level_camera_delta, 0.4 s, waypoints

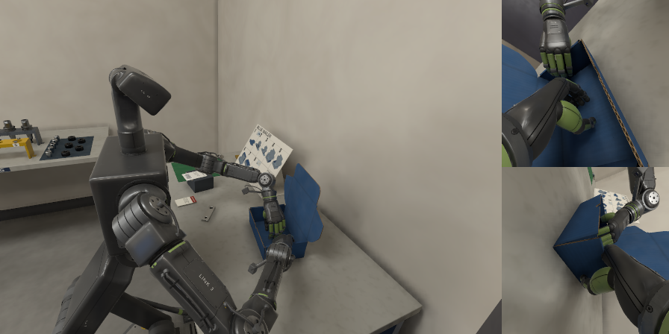R 179 744 736, 52 81 26, -23 -16 96, 5, tips 13 43 121, 21 62 124, 4 65 124, -12 67 121, -27 70 109. L 118 751 873, 1 100 0, -31 1 95, 35, tips 15 -21 125, 21 -71 126, 4 -70 125, -12 -70 121, -27 -72 109. Base. Camera 1569, 2 45 89, 100 -5 0

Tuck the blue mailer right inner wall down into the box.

R502519497491501498495t504506499i500495499m500498500r500499500l500499500 L497510502501500501484t502496500i500501499m500501501r500499500l500500500 B500500500
